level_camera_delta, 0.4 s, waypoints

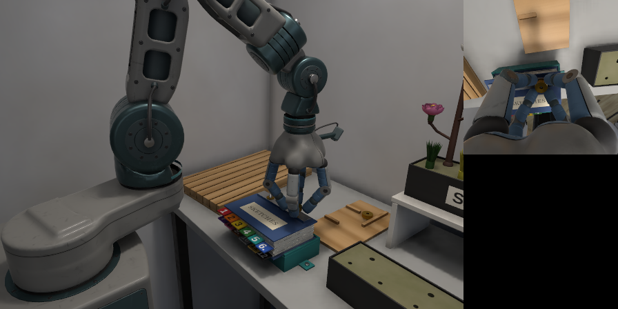R 123 365 646, 1 100 0, -31 1 -95, 25, tips 0 -22 157, 22 0 158, 0 23 158, -22 0 157. Base. Camera 471, -1 37 93, 100 2 0

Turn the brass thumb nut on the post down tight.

R500500500500393500503t500499500i501500500m500501500r498500500 B500500500
